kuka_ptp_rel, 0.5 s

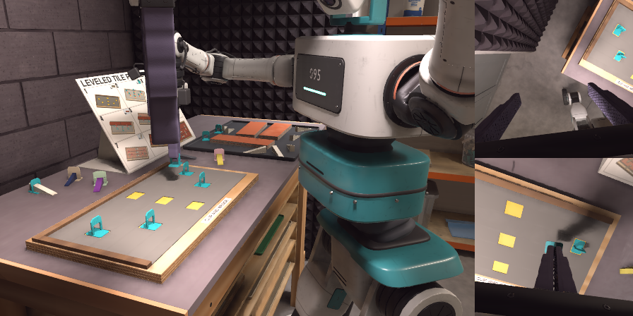R joints 86 53 -73 114 -86 105 87, 409 -233 1001, -1 0 -100, -43 -90 1, 3. L joints 140 41 -117 83 125 -103 37, 458 267 1193, 0 0 -100, 0 -100 0, 128. Torso joints 366. Base. Camera 475 686 1277, -23 -92 -31, -97 24 -1

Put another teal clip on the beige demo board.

R: PTP_REL {A1 3.41, A2 -17.90, A3 -5.67, A4 -11.08, A5 -1.27, A6 -3.04, A7 15.24}
R: GRIP(0.0)
L: PTP_REL {A1 0.24, A2 -0.27, A3 -0.21, A4 -0.29, A5 0.24, A6 -0.08, A7 -0.12}
SET_torso({t1 -1.6})
